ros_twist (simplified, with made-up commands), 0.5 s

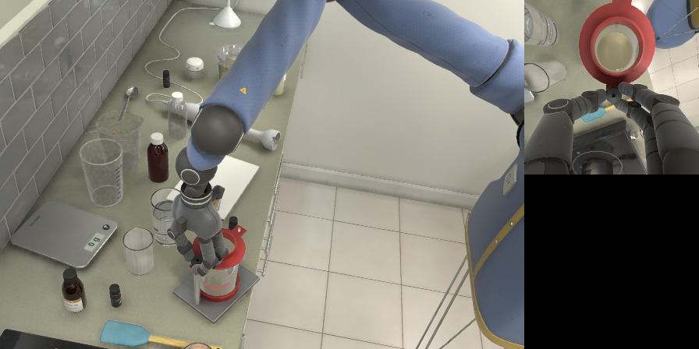R 762 126 1076, 0 1 -100, -90 44 1, 14, tips 0 -19 175, 15 20 177, -15 16 177. Base. Camera 559 892 2022, 8 -75 -66, -98 -18 8

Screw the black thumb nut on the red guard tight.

twist: {linear: {x: 0.001, y: 0.000, z: 0.000}, angular: {x: 0.00, y: 0.00, z: -0.61}}
gripper: {position: 0.000}
thumb: {thumb_x: 0.000, thumb_y: 0.000, thumb_z: 0.000}
index: {index_x: 0.000, index_y: 0.000, index_z: 0.000}
middle: {middle_x: 0.000, middle_y: 0.000, middle_z: 0.000}
cmd_vel: {linear: {x: 0.000, y: 0.000}, angular: {z: 0.000}}
